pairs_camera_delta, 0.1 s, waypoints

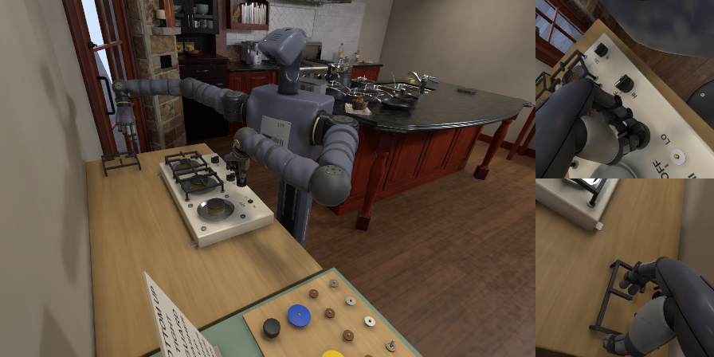R -645 -204 1316, -11 78 61, 36 61 -71, 62, tips 15 8 125, 24 86 125, 6 85 125, -10 40 66, -21 39 59. L -98 -2 1012, -5 86 51, 36 49 -79, 7, tips 16 -34 124, 24 -56 126, 6 -57 125, -11 -43 56, -22 -42 50. Base. Camera 645, 5 -86 -50

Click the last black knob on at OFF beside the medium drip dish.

R: position x=+0 y=+0 z=+0 rotation rx=-0.1 ry=+0.0 rz=+0.0 grip=-1 thumb thumb_x=+0 thumb_y=+0 thumb_z=+0 index index_x=+0 index_y=-1 index_z=+0 middle middle_x=+0 middle_y=+0 middle_z=+0 ring ring_x=+0 ring_y=+0 ring_z=+0 little little_x=+0 little_y=+0 little_z=+0 | L: position x=+0 y=+0 z=+0 rotation rx=-0.2 ry=-0.4 rz=+0.2 grip=-7 thumb thumb_x=+2 thumb_y=-19 thumb_z=-7 index index_x=-2 index_y=+10 index_z=-4 middle middle_x=+0 middle_y=+8 middle_z=-4 ring ring_x=+1 ring_y=+0 ring_z=+1 little little_x=+0 little_y=+0 little_z=+0 | base forward=-3 left=+0 turn_left=+4.8
